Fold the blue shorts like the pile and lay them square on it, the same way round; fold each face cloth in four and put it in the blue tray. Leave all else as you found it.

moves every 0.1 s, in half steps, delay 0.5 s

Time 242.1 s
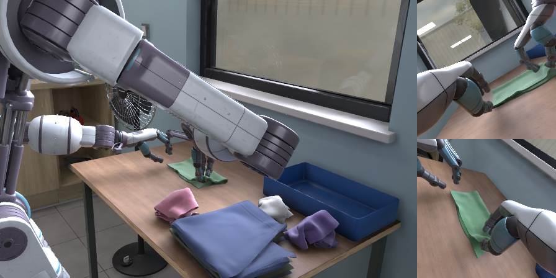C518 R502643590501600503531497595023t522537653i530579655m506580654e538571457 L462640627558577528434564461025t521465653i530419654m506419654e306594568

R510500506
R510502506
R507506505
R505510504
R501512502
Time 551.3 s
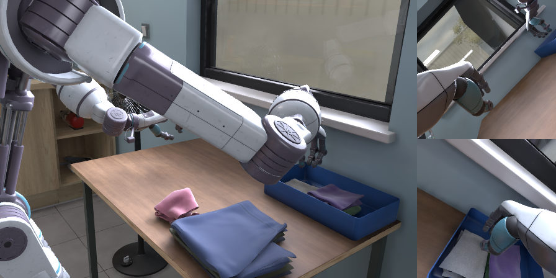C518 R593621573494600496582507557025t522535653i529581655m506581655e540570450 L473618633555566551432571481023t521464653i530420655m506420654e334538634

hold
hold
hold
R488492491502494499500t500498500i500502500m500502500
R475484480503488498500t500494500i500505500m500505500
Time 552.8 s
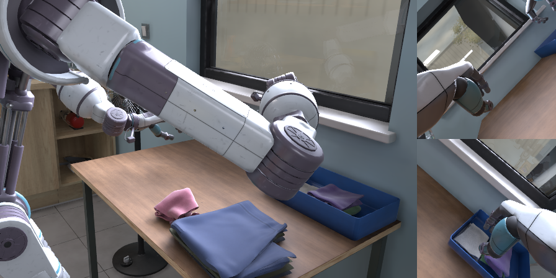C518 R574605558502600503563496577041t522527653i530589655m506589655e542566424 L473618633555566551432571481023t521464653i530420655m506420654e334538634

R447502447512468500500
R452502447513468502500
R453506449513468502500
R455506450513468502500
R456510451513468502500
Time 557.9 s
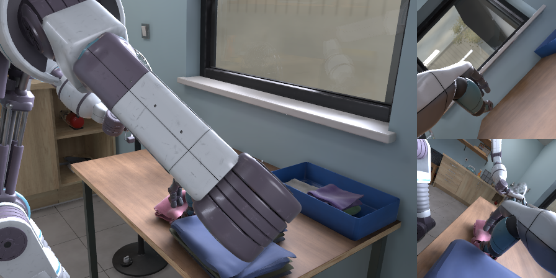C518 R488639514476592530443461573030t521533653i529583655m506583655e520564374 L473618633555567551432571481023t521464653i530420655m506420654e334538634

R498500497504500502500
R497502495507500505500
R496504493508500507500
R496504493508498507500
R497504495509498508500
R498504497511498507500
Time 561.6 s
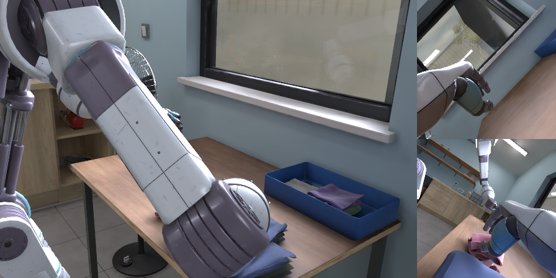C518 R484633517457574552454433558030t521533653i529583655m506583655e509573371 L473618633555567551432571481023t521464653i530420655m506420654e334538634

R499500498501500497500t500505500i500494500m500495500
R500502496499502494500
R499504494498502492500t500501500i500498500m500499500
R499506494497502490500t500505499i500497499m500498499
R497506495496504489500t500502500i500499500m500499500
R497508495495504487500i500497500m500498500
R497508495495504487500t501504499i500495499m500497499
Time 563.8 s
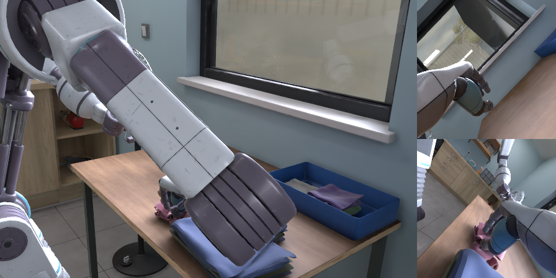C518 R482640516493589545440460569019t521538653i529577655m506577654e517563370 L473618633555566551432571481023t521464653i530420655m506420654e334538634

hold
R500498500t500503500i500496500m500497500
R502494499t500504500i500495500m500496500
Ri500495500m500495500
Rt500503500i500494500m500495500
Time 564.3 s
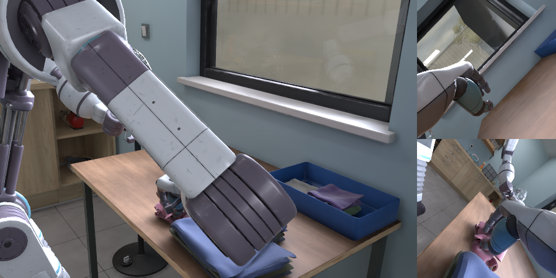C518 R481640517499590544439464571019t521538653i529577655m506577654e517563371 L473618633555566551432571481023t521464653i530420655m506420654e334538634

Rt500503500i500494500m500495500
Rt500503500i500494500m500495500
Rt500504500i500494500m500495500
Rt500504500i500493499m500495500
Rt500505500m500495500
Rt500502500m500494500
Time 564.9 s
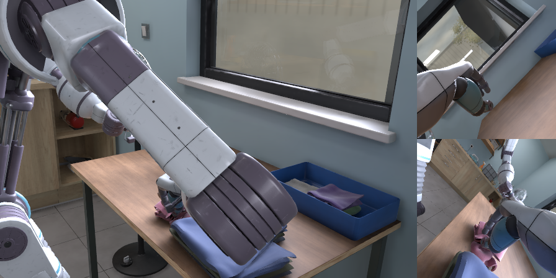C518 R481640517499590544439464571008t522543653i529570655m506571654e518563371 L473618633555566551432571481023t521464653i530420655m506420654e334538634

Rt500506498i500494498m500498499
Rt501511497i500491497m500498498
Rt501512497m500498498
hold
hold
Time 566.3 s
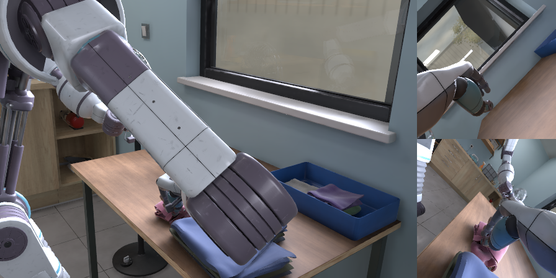C518 R481639517498590544439464571000t522544654i530564655m506563654e518563371 L473618633555567551432571481024t521465653i530420655m506420654e334538634

R508444523492500507500 L500484500495504496500
R511444524492502507500e524492526 L498484501488502491500
R511446524491506508500 L498484501480502489500
R512450525491508508500 L499486503475504489500
R513450527492508507500 L499484503474504487500
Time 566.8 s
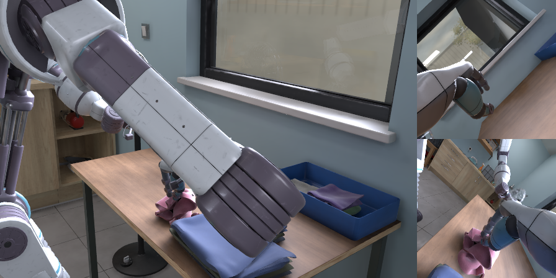C518 R482627521494592539439465571000t522544654i531563655m505562654e521562374 L472615633556566549432571482040t521472653i530411655m506411654e332536634

R515448526492508507500 L499484503474504487500
R517448525491508508500 L499486503474504487500
R518450527490508506500 L499488503474502487500
R519452529490508506500 L499488503474502487500
R519452529492508507500 L499488503475504489500
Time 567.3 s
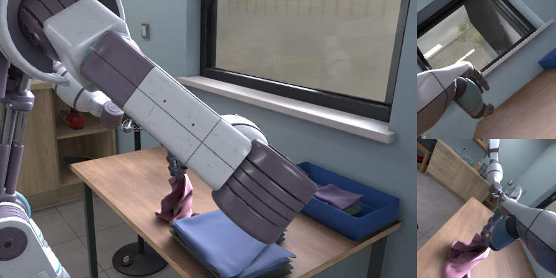C518 R484613527489594532444468576000t522544654i531563655m505562654e527560380 L473611632563568539437573474040t521472653i530411655m506411654e329533633

R520452528492508507500 L499486503477504488500
R520452528492508507500 L499488503476502486500
R520454528491508508500 L499488503474502487500
R519456529491510508500 L501488502474504487500
R520458530492510507500 L501488502476504486500
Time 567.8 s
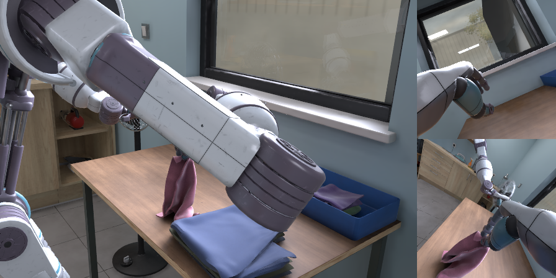C518 R488600533486596525452471583000t521544654i531563655m505562654e532560389 L473607632571567521445572459040t521472653i530411655m506411654e325530633

R519458529493512508500 L501490502476504486500
R519458529497514511500 L500490500477504488500
R520458528497516511500e516488523 L500488500477504488500
R521458529497516511500 L502490499476504486500
R520458530497516511500 L502490499476504486500
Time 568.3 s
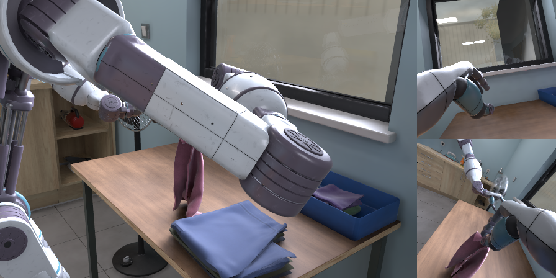C518 R493587540481596519460475588000t521544654i531563655m505562654e537559398 L473603632579561504451567444040t521472653i530411655m506411654e323528632

R520460530495516512500 L502492499474504487500
R521460529495516512500 L502490499476504486500
R521462529497516511500 L502490496476504486500
R522464531497516511500 L504492495476504486500e509502504
R522462531496516509500 L505492497476504486500
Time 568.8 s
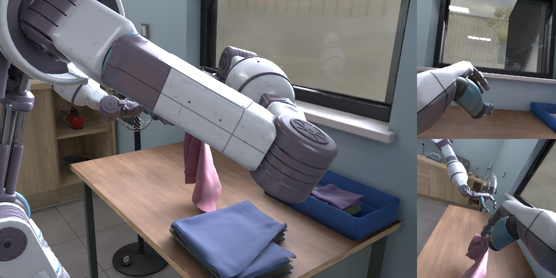C518 R498576548474595517474476594000t521544654i531563655m505562654e542557406 L473600632586550489456559432040t521472653i530411655m506411654e323528632

R523462533496516509500 L505492497476504486500
R523466533495516512500 L504494495474504487500
R523466533497516511500 L504492495474504487500
R523466533497516511500 L502492496476504486500
R526468534500518512500 L502494496476504486500
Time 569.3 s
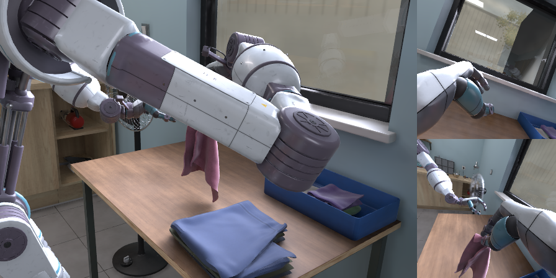C518 R503566556466592518490478597000t521544654i531563655m505562654e544556413 L474597630590535476460547421040t521472653i530411655m506411654e324529632

R528468533501520513500 L504494495476504486500
R528470533502520512500 L506494494476504486500
R530470533505522513500 L506492494476504486500
R531472535505522513500 L506494494476504486500
R532474537505524513500 L505496493476504486500
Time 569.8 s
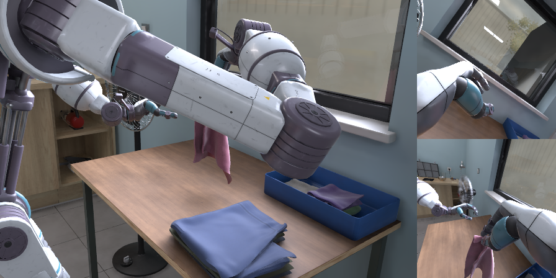C518 R509556564459589520507482598000t520545654i531563655m505562654e547553422 L475594629592517466462533414040t521472653i530411655m506411654e326531632

R533474539505524513500 L507496492474504487500
R532476537506522515500e503500517 L507496492477504488500
R531478535507522512500 L508494493479504487500
R529482532506520510500 L507496492480502489500
R523484524505516509500 L505496493483502491500
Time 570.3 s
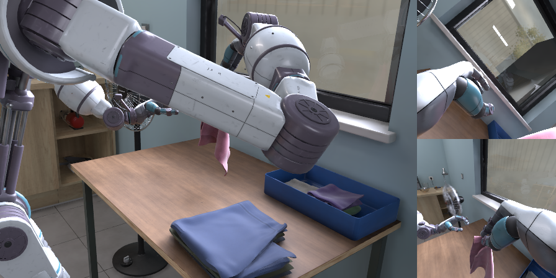C518 R517548574453583529527482595000t520545654i531563655m505563654e548553427 L477591627592497461462519409040t521472653i530411655m506411654e329535633

R517488518504512507500 L502496496487502494500
R509494511 L502498499
hold
hold
hold
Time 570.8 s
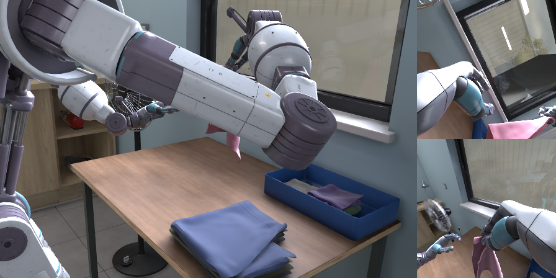C518 R525541584450575543547482587000t520545654i531563655m505563654e548554432 L478590625589478460460504408040t521472653i530411655m506411654e332540633

hold
hold
hold
R500500500498500501500
hold
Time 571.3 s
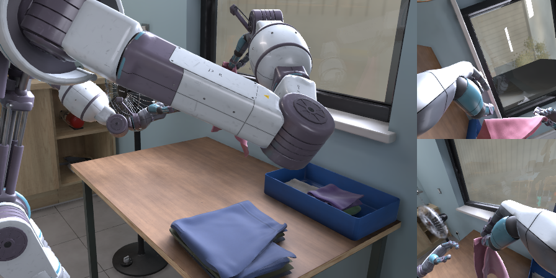C518 R527539587450573547552482584000t519545654i531563655m505563654e548555434 L479589625588474461459500409040t521472653i530411655m506411654e333541633

hold
hold
hold
hold
hold
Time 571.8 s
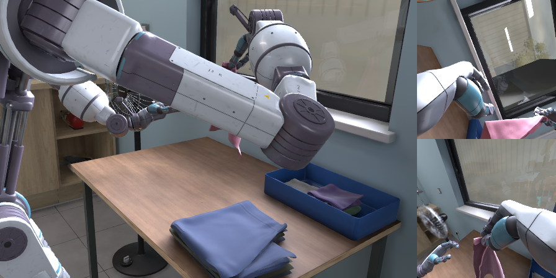C518 R527539586450573546552483584000t519545654i531563655m505563654e548554434 L479589625588474461459500409040t521472653i530411655m506411654e333541633

hold
hold
hold
hold
hold
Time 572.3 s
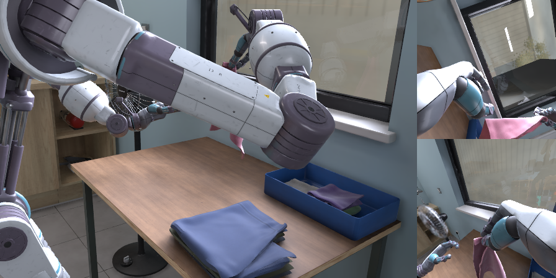C518 R527539586450573546552483584000t519545654i531563655m505563654e548554434 L479589625588474461459500409040t521472653i530411655m506411654e333541633

hold
hold
hold
hold
hold
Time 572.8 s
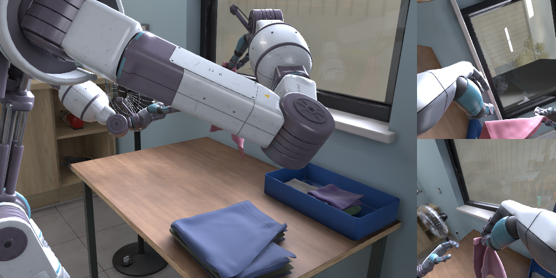C518 R527539586450573546552483584000t519545654i531563655m505563654e548554434 L479589625588474461459500409040t521472653i530411655m506411654e333541633

hold
hold
hold
hold
hold
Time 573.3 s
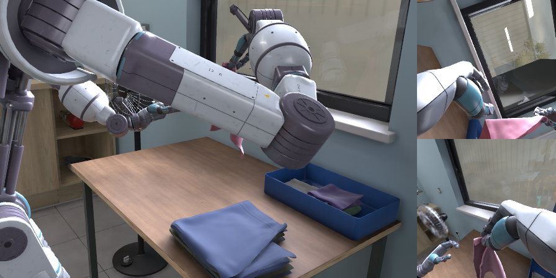C518 R527539586450573546552483584000t519545654i531563655m505563654e548554434 L479589625588474461459500409040t521472653i530411655m506411654e333541633

hold
hold
hold
hold
hold
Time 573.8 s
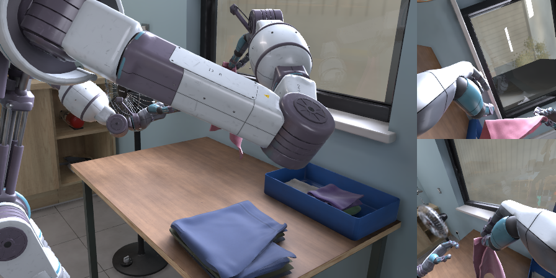C518 R527539586450573546552483584000t519545654i531563655m505563654e548554434 L479589625588474461459500409040t521472653i530411655m506411654e333541633

hold
hold
hold
hold
hold
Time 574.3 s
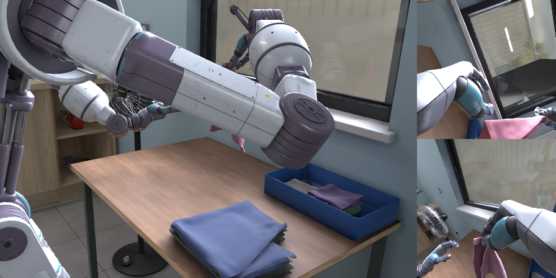C518 R527539586450573546552483584000t519545654i531563655m505563654e548554434 L479589625588474461459500409040t521472653i530411655m506411654e333541633

hold
hold
hold
hold
hold
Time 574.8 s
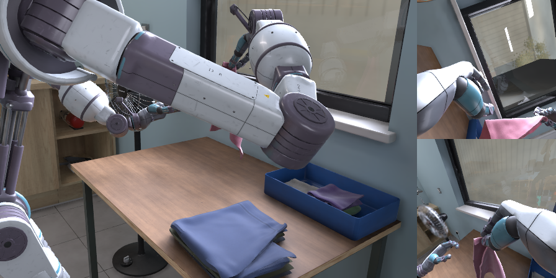C518 R527539586450573546552483584000t519545654i531563655m505563654e548554434 L479589625588474461459500409040t521472653i530411655m506411654e333541633

hold
hold
hold
hold
hold
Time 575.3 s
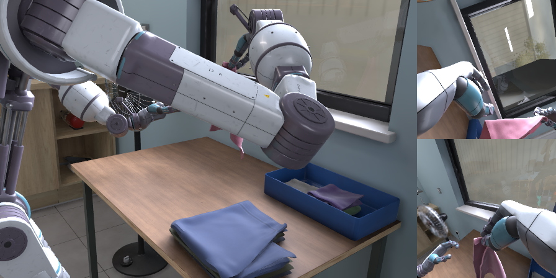C518 R527539586450573546552483584000t519545654i531563655m505563654e548554434 L479589625588474461459500409040t521472653i530411655m506411654e333541633

hold
hold
hold
hold
hold
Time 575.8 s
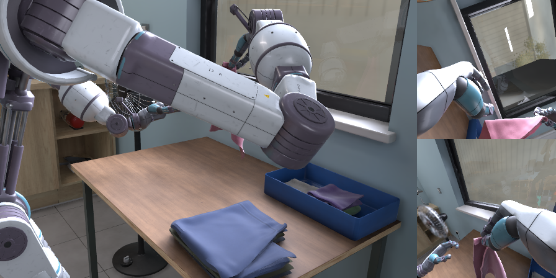C518 R527539586450573546552483584000t519545654i531563655m505563654e548554434 L479589625588474461459500409040t521472653i530411655m506411654e333541633

hold
hold
hold
hold
hold
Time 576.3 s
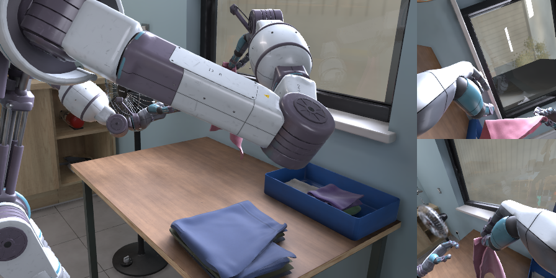C518 R527539586450573546552483584000t519545654i531563655m505563654e548554434 L479589625588474461459500409040t521472653i530411655m506411654e333541633

hold
hold
hold
hold
hold
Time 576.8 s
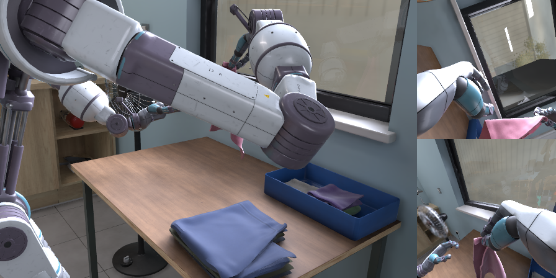C518 R527539586450573546552483584000t519545654i531563655m505563654e548554434 L479589625588474461459500409040t521472653i530411655m506411654e333541633

hold
hold
hold
hold
hold
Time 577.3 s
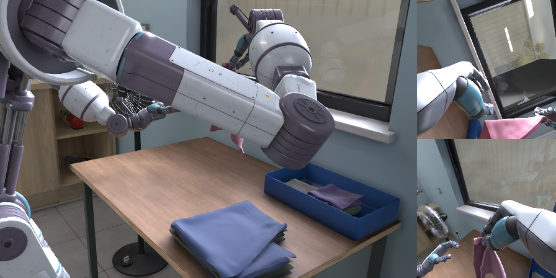C518 R527539586450573546552483584000t519545654i531563655m505563654e548554434 L479589625588474461459500409040t521472653i530411655m506411654e333541633

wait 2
R500498500500504500500 L502500496t500496500i500504500m500503500
R498498501500506500500 L505500493501498502500t500494500i500505500m500505500e506498503
R498496501500510500500 L507500489501496502500t500494500i500505500
R498496501500512500500 L509498488501496502500t500496500i500505500m500505500
R498496501500514500500 L510500485499496503500t500499500i500502500m500501500
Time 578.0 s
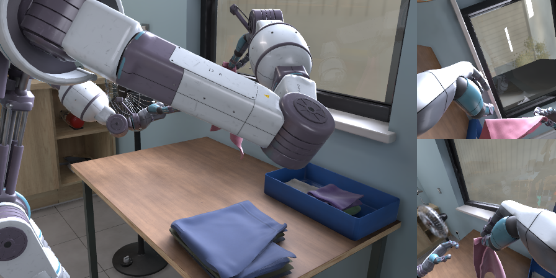C518 R527539586450573546552483584000t519545654i531563655m505563654e548554434 L479589625588474461459500409040t521472653i530411655m506411654e333541633

R497494502500516500500 L511500482499494503500t500495499i500504499m500502500
R497494502499516498500 L511500482501494502500t500500499i500501500m501500500
R498494504499516498500 L511500482502494503500t500497499i500503499m500501499
R498494504500516500500 L512500484502494503500t500501500i500499500m500501500
R498494504500516500500 L512500484499494503500t500499500i500501500
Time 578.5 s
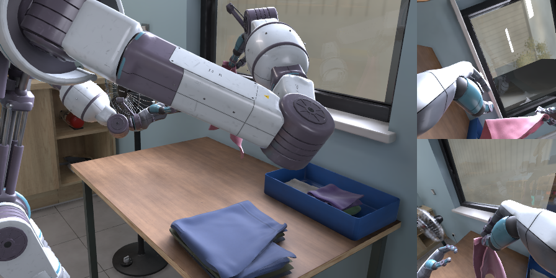C518 R527539587453573550558483579000t519545654i531563655m505563654e548555434 L480589622589475463461500408027t522466653i530418655m506417654e334542633

R497494502500516500500 L513498483499494503500t500496500i500502500m500501500
R497494502500516500500m501496498 L512498481501494502500t501492498i500506498m500502499
R497496502499516498500 L511500482502494503500t500502501i500498501m500500501
R498494504499516498500e502498515 L511500482i500496501m500500501
R498492504500516500500 L512498484501496502500
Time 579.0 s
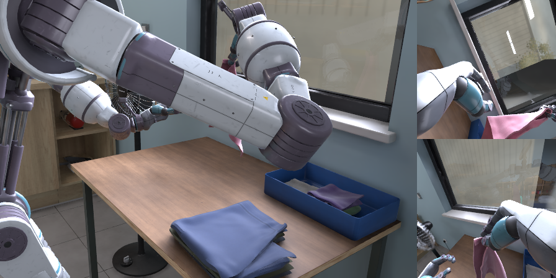C518 R527537588461573556569483570000t519545654i531562655m505563654e548556436 L483589618592478468467499406023t522463652i530420654m506419654e335544633

R498494504500516500500 L513500483501494502500
R495496503499516498500 L513502483500494504500
R497494502499516498500 L511500482502494503500
R498492504500516500500 L511498482501494502500
R498494504500516500500 L511500482499494503500
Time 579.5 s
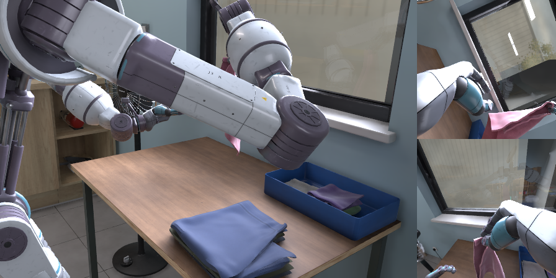C518 R527535589470573561579483559000t519545654i531562655m506564654e547557440 L487589614594480472471499404023t522463653i530420655m506419655e338547632

R496494505499516498500 L513500483501494502500e520510503
R498494504499516498500 L512500484501494502500e519510501
R498494504498516501500 L513500483502494503500
R498494504498516501500 L511500482500494504500
R497494502500516500500 L512500484
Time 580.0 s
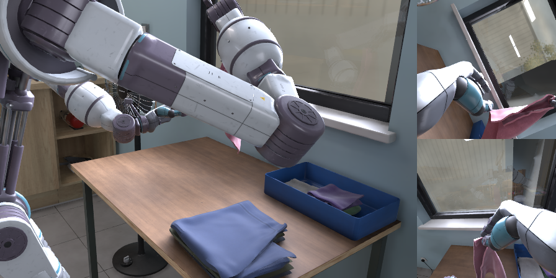C518 R526534590479573565586483547000t519545653i531562655m506564655e547558445 L490589609596482477476499403024t522464653i530419655m506419655e341551632

R497494502499514498500 L511498487501496502500
R497496502499512498500 L507500489501496502500
R498496504500508500500 L506500490
R499500503500504500500 L504500495500498500500
hold
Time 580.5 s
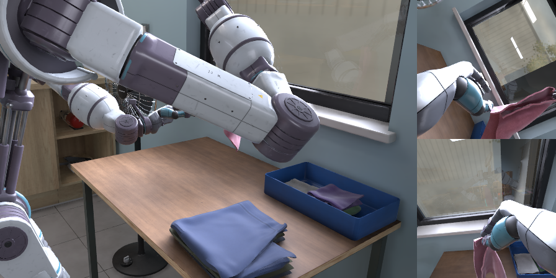C518 R526532591488573567592483534000t519545653i531562655m506564655e546558452 L493589605597485482482499402024t522464653i530419655m506419655e345555632

hold
hold
hold
hold
hold
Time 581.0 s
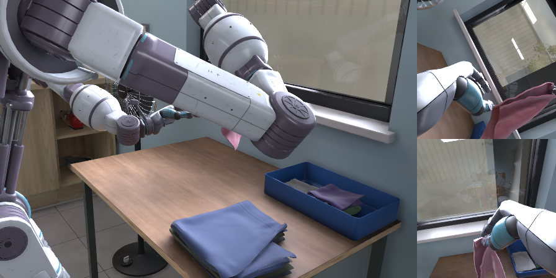C518 R526532591494573568595483527000t518545653i531562655m506564655e545558457 L495589603598486485484500401024t522464653i530419655m506419655e348557631

hold
hold
hold
hold
hold
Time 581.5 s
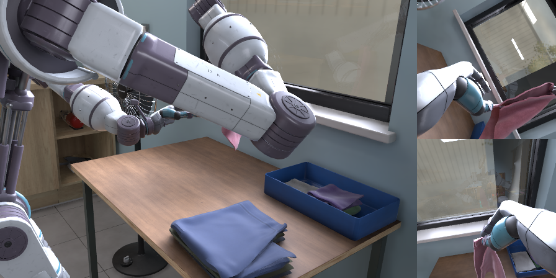C518 R526532591494573568595483527000t518545653i531562655m506564655e545558457 L495589603598486485484500401024t522464653i530419655m506419655e348557631

hold
hold
hold
hold
hold
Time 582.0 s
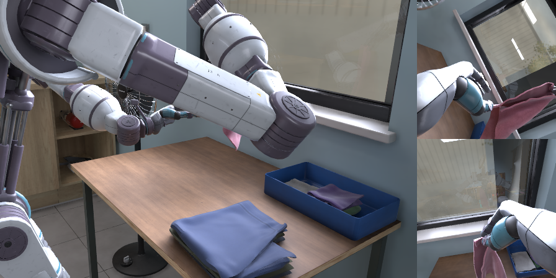C518 R526532591494573568595483527000t518545653i531562655m506564655e545558457 L495589603598486485484500401024t522464653i530419655m506419655e348557631

hold
hold
hold
hold
hold
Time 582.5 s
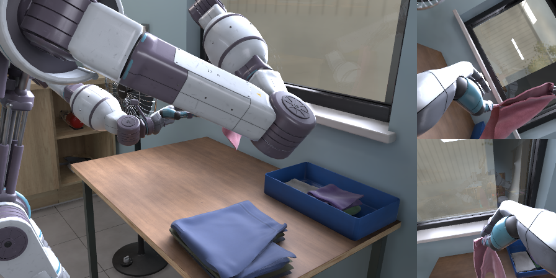C518 R526532591494573568595483527000t518545653i531562655m506564655e545558457 L495589603598486485484500401024t522464653i530419655m506419655e348557631

hold
hold
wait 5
L502500499500498500500
L504500495501496502500
L508500493501492502500
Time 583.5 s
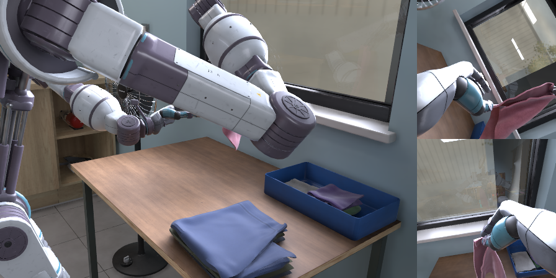C518 R526532591494573568595483527000t518545653i531562655m506564655e545558457 L495589603598486485484500401024t522464653i530419655m506419655e348557631

L511500491499490503500
L514498492499488503500
L516498491500488504500
L517498490502488503500
L517498493501488502500
L518498495499486503500
L518500495500486504500
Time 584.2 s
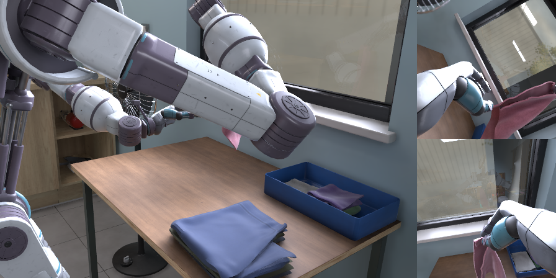C518 R526532591494574568595483527000t518545653i531562655m506564655e545558457 L496589602599487489489500401024t522464653i530419655m506419655e350560630

L518500495e530516497
Re504494500 L519500496500496500500
L520498498
L520496498
L518498499
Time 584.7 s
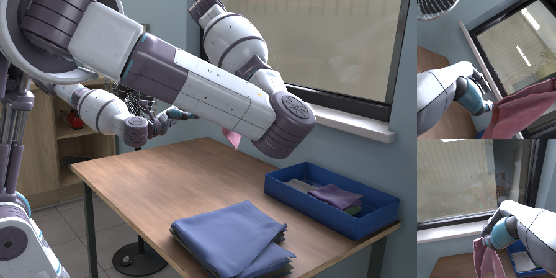C518 R526532591494574568595483527000t518545653i531562655m506564655e545558457 L501588601600490501501500400024t522464653i530419655m506419655e357566628

L519498501
L520496503
L520496503
L517498502
L515498503
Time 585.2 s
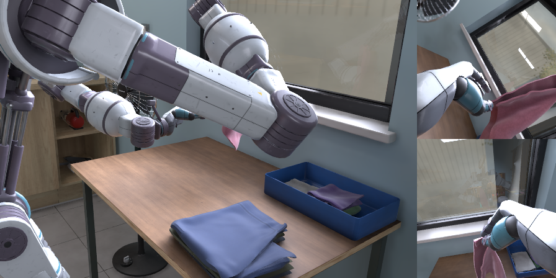C518 R526532591494573568595483527000t518545653i531562655m506564655e546557457 L506588600599491505505500400024t522464653i530419655m506419655e363570628

L513496502
L510498501
hold
L500500500
hold
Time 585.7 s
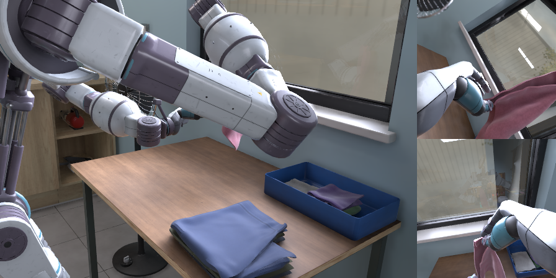C518 R526532591494574568595483527000t518545653i531562655m506564655e546557457 L511588601599491505505500400024t522464653i530419655m506419655e367571627

hold
hold
hold
hold
hold
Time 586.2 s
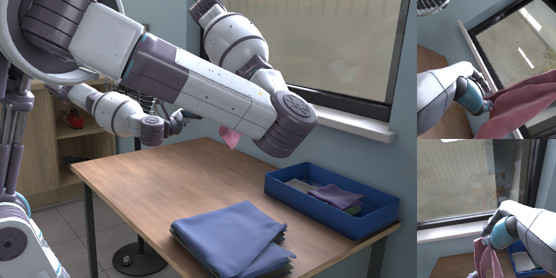C518 R526532591494573568595483527000t518545653i531562655m506564655e546557457 L513587601599491505505500400024t522464653i530419655m506419655e368572627

hold
hold
hold
hold
hold
